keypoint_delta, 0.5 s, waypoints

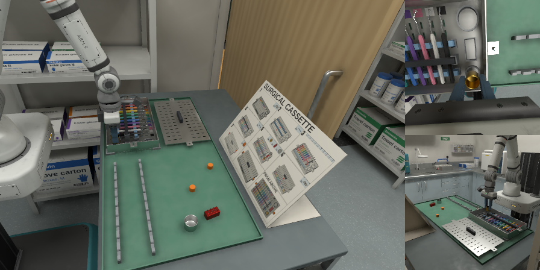R -260 582 724, 0 100 0, 29 0 -96, 28. Base. Camera 640, 6 60 80, 100 -10 0

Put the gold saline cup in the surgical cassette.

R500511500509500474492500527
